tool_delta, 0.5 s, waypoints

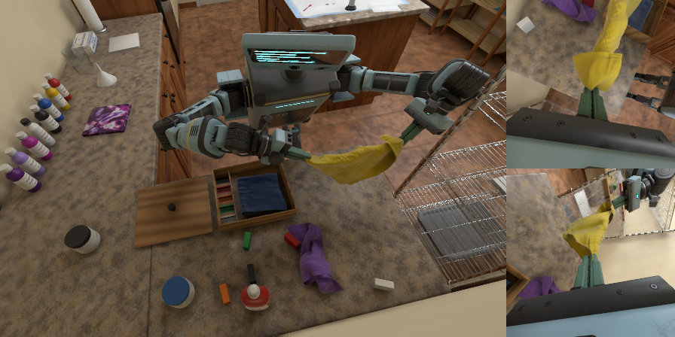R 125 569 436, 92 39 -5, 39 -92 -3, 2. L 432 588 499, -42 89 -18, -40 0 92, 2. Base. Camera 1763, -4 82 57, 100 5 0

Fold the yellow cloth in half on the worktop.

R512560502508498500498 L489502534498504504498 B500500500
